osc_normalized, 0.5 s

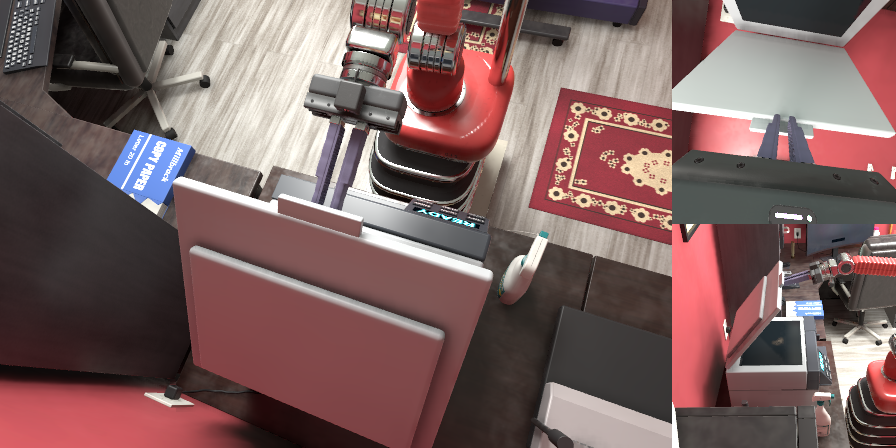R 631 16 661, 96 1 -29, 0 100 0, 15. Camera 826 205 1252, -27 -26 -93, -35 92 -16

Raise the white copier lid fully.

[0.505, 0.006, 0.302, 0.001, -0.073, -0.001, 0.76]
